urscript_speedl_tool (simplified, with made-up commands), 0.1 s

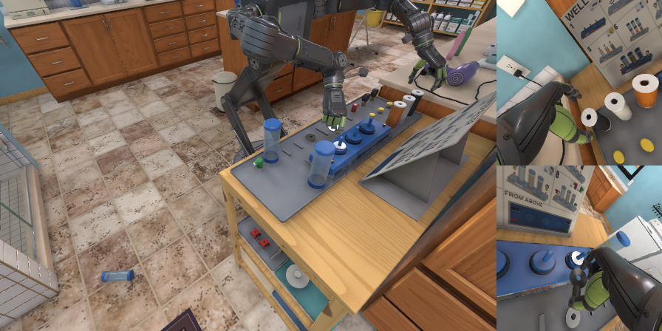R 292 507 692, 0 100 -2, 0 -2 -100, 22, tips 16 21 107, 17 72 108, 6 44 64, -10 42 57, -22 41 52. L 690 449 901, 2 100 -4, -61 4 79, 73, tips 15 -2 125, 24 -91 125, 6 -91 125, -10 -41 66, -21 -39 60. Base. Camera 1379, -2 70 71, 100 3 0

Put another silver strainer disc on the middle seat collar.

right: speedl(in_tool([0.204, 0.021, -0.052, 0.02, -0.03, -0.16]), a=5)
right: rq_move(236)
right: set_thumb([0.000, 0.000, 0.000])
right: set_index([0.000, 0.000, 0.000])
right: set_middle([0.000, 0.000, 0.000])
right: set_ring([0.000, 0.000, 0.000])
right: set_little([0.000, 0.000, 0.000])
left: speedl(in_tool([-0.003, 0.002, 0.000, 0.00, 0.00, 0.00]), a=5)
left: rq_move(61)
left: set_thumb([0.000, 0.000, 0.000])
left: set_index([0.000, 0.000, 0.000])
left: set_middle([0.000, 0.000, 0.000])
left: set_ring([0.000, 0.000, 0.000])
left: set_little([0.000, 0.000, 0.000])
set_base([0.000, 0.000, 0.00])
